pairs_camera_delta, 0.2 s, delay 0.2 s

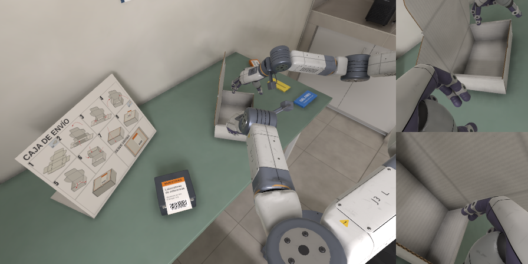R 219 -181 1022, 13 42 90, -97 -13 20, 96, tips 15 -12 123, 24 106 124, 7 107 125, -10 40 66, -21 39 59. L 164 8 785, 24 56 80, 43 68 -60, 30, tips 15 -24 124, 24 -69 125, 6 -70 126, -10 -40 66, -22 -39 59. Base. Camera 764, 0 -66 -75

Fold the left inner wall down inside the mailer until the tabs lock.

R: position x=-4 y=-4 z=+19 rotation rx=-9.1 ry=-11.6 rz=-21.4 grip=-6 thumb thumb_x=+0 thumb_y=+7 thumb_z=+2 index index_x=+0 index_y=-9 index_z=+2 middle middle_x=+0 middle_y=-7 middle_z=+0 ring ring_x=+0 ring_y=+0 ring_z=+0 little little_x=+0 little_y=+0 little_z=+0 | L: position x=+0 y=+0 z=+0 grip=-1 thumb thumb_x=-1 thumb_y=+0 thumb_z=+0 index index_x=+0 index_y=+0 index_z=+0 middle middle_x=+0 middle_y=+0 middle_z=+0 ring ring_x=+0 ring_y=+0 ring_z=+0 little little_x=+0 little_y=+0 little_z=+0
